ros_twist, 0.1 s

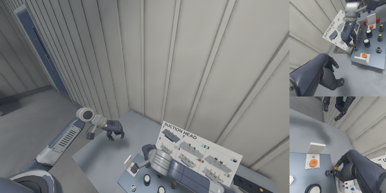R 393 82 152, 0 0 -100, 83 56 0, 0, tips 15 38 124, 16 59 125, 7 46 63, -10 43 56, -22 42 51. L 422 274 242, 0 0 -100, -50 87 0, 22, tips 15 -21 124, 15 -73 125, 6 -43 74, -10 -40 66, -21 -39 60. Base. Camera 120 25 765, 82 21 -54, 25 -97 0

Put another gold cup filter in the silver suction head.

right_twist: {linear: {x: -0.002, y: 0.009, z: -0.004}, angular: {x: 0.00, y: 0.02, z: 0.02}}
right_gripper: {position: 0.000}
right_thumb: {thumb_x: 0.000, thumb_y: 0.000, thumb_z: 0.000}
right_index: {index_x: 0.000, index_y: 0.000, index_z: 0.000}
right_middle: {middle_x: 0.000, middle_y: 0.000, middle_z: 0.000}
right_ring: {ring_x: 0.000, ring_y: 0.000, ring_z: 0.000}
right_little: {little_x: 0.000, little_y: 0.000, little_z: 0.000}
left_twist: {linear: {x: 0.000, y: 0.000, z: 0.000}, angular: {x: 0.00, y: 0.00, z: 0.00}}
left_gripper: {position: 0.022}
left_thumb: {thumb_x: 0.000, thumb_y: 0.000, thumb_z: 0.000}
left_index: {index_x: 0.000, index_y: 0.000, index_z: 0.000}
left_middle: {middle_x: 0.000, middle_y: 0.000, middle_z: 0.000}
left_ring: {ring_x: 0.000, ring_y: 0.000, ring_z: 0.000}
left_little: {little_x: 0.000, little_y: 0.000, little_z: 0.000}
cmd_vel: {linear: {x: 0.000, y: 0.000}, angular: {z: 0.00}}
